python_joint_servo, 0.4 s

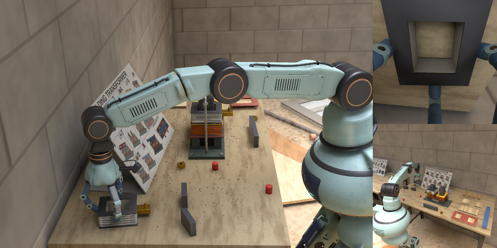R joints -10 67 33 -1 73 -50, 680 124 36, 0 1 -100, 50 86 1, 82, tips 0 -59 147, 48 33 146, -25 15 143. Torso joints 289. Base. Camera 556 1248 802, -8 -90 -43, -99 11 -4
arm.servo_j([-0.174, 1.167, 0.584, -0.017, 1.266, -0.865])
arm.gripper.move(0.082)
arm.move_thumb(0.000, -0.059, 0.147)
arm.move_index(0.048, 0.033, 0.146)
arm.move_middle(-0.025, 0.015, 0.143)
torso.move(0.289)
base.move(0.000, 0.000, 0.000)

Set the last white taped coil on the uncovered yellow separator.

arm.servo_j([-0.174, 1.165, 0.584, -0.017, 1.266, -0.862])
arm.gripper.move(0.066)
arm.move_thumb(0.000, -0.026, 0.141)
arm.move_index(0.013, 0.000, 0.135)
arm.move_middle(-0.008, 0.006, 0.136)
